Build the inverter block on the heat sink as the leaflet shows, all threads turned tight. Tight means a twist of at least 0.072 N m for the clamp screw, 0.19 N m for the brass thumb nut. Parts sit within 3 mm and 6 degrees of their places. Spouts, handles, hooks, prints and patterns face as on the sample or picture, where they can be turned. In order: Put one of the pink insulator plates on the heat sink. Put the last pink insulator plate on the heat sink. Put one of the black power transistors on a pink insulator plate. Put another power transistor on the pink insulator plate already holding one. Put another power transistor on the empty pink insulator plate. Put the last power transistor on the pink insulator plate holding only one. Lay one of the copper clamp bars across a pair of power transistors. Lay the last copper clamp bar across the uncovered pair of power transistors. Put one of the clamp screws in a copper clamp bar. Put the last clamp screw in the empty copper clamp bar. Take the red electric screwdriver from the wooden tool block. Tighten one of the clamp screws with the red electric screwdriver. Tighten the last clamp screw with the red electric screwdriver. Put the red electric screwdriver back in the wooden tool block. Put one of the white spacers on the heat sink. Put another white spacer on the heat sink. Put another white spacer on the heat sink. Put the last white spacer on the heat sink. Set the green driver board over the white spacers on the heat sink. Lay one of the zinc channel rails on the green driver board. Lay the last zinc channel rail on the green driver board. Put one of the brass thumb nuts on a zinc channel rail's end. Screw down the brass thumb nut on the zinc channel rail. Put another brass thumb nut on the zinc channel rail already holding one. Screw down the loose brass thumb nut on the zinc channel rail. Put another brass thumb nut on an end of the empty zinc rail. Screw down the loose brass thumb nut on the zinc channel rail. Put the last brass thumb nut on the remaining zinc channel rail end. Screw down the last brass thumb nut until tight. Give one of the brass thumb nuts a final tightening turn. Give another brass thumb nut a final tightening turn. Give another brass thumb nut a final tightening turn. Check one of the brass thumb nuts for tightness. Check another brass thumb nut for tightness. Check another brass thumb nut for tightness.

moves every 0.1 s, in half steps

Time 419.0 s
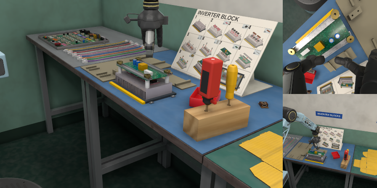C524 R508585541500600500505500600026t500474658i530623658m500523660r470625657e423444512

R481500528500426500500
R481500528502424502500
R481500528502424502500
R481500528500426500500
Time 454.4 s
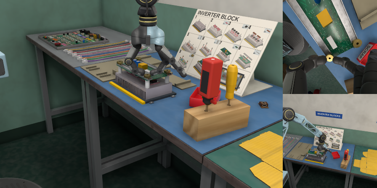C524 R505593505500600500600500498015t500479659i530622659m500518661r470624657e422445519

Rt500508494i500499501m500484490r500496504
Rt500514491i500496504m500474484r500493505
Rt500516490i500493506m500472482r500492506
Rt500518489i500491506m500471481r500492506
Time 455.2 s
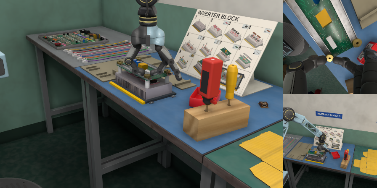C524 R505593505500600500600500494015t500479658i530607670m500518661r470608668e422445519

R500500500500564500500i500494503r500494504
R500500500500586500500i500495503r500494504
R500500500498580500500i500495503r500494503
R500500500498558498500i500496502r500493504
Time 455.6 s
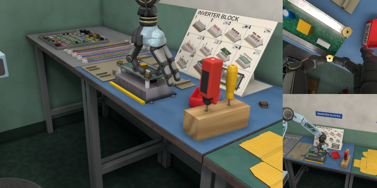C524 R505593505500600500584501446016t500479659i530601674m500518661r470601673e422447525

R500500498500532498500
R498500498500512500500
Ri500498500m500470480r500498501
hold
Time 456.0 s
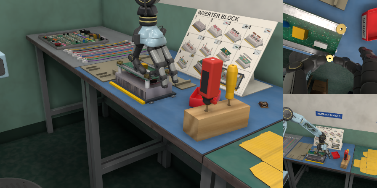C524 R505593505500600500576500435016t500479659i530597676m500518661r470596676e422447527

R500500498500504500500i500497501
R500500498500522500500
R500500500500544500500
R500500500500540500500
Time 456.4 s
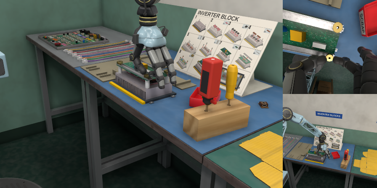C524 R505593505500600500565500424016t500479659i530594676m500518661r470595676e422448529

hold
hold
R498500502
hold
R500500502500510500500
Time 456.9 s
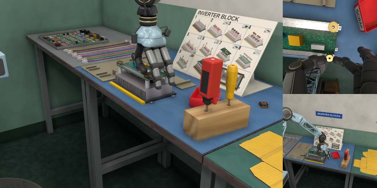C524 R505593505500600500559500420016t500479659i530594676m500518661r470595676e422448530

R500500500500534500500
R498500500500544500500
R498500502500528500500
hold
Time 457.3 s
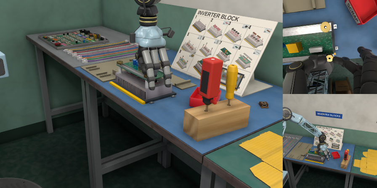C524 R505593505500600500540500408014t500480659i530594676m500518661r470595676e422449533

hold
R498500502498526500500e499508522
R498500502498548500500
R500500502500538498500
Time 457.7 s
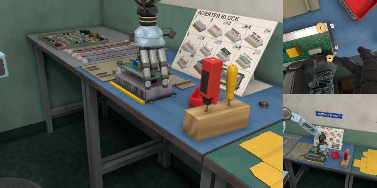C524 R505593505500600500524500403015t500479659i530594676m500518661r470595676e422451536

hold
hold
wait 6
R498500500t500510494m500483491
Rt500499500m500499500
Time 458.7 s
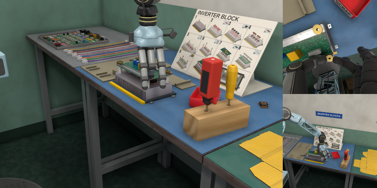C524 R505593505501600500519500402016t500479659i530594676m500518661r470595676e421451537

R498498500m500501500
Rt500499500
R500496500t500498500m500502500
R500496500
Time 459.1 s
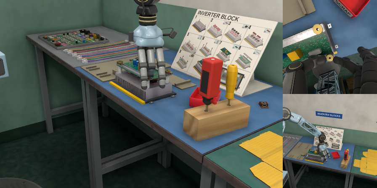C524 R505592505500600500518500402018t500478659i530594676m500519662r470595676e421451537

R500494500t500496499i500511494m500504499r500511494
R500490500t500494499i500517491m500507499r500517491
R498468498t500491499i500517491m500509499r500517490
R494440499t500490499i500515490m500510499r500516489
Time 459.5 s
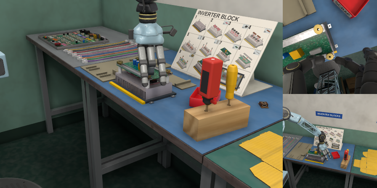C524 R505590505500600500518500402027t500474658i530607670m500524661r470608670e419449536

R486410500t500489502i500514490m500510502r500513490
R480394500t500489508i500511491m500511508r500510492
R478386499t500491508m500509508
R471392497i500502498e432456484
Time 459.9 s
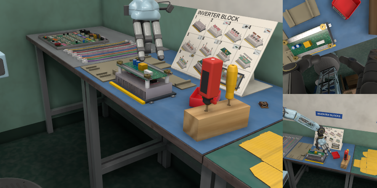C524 R501568505501600500518500402056t500460664i530621660m500539667r470623658e406439533

R447422496t500498503
R423456495t500499502i500503497r500501499
R425484495i500505496
R443500497t500500499
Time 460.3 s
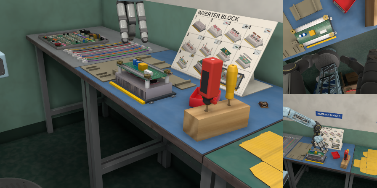C524 R488556504501600500517500402061t500457668i530621660m500541669r470624657e390430527

R472506499
hold
R500502500
Ri500502498
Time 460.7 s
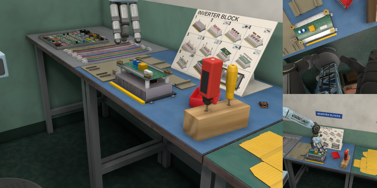C524 R484557503501600500518500402060t500457667i530624658m500541669r470625657e387428526

hold
hold
R500500498
hold
